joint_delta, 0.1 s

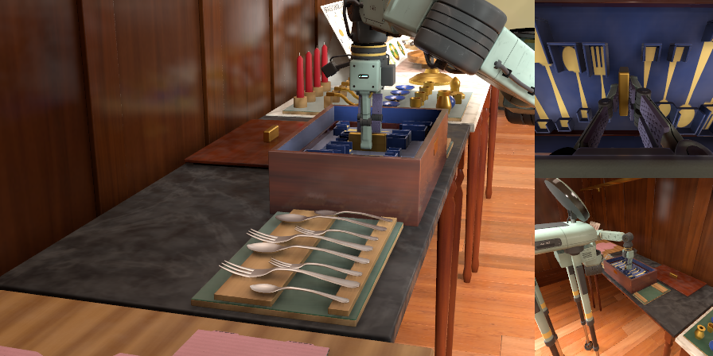R joints -75 110 68 135 61 90 -64, 528 1 870, 0 0 -100, -1 -100 0, 14. Torso joints 543. Base. Camera 265 1359 1197, 31 -91 -28, -95 -31 -2

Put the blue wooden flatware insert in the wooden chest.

R499499501502501499499510
